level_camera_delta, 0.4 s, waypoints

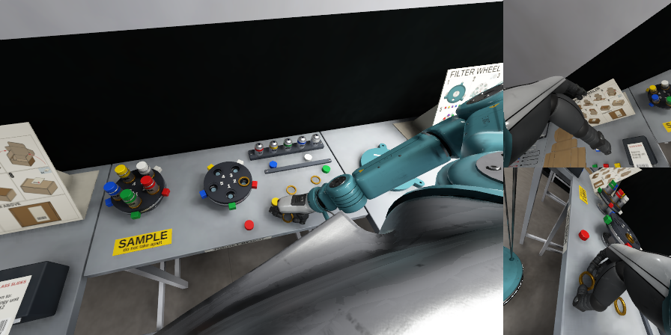R 111 589 233, 1 100 0, -95 1 31, 18, tips 17 23 107, 18 68 108, 6 44 68. L -509 59 90, 0 100 0, 52 0 -85, 96, tips 15 12 123, 21 -106 124, 4 -106 125. Base. Head -31 54. Camera 588, 0 81 59, 100 0 0

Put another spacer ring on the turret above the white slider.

R477444520500500500485t500504498i500496499m500501496 L500500500 B500500500 E501500
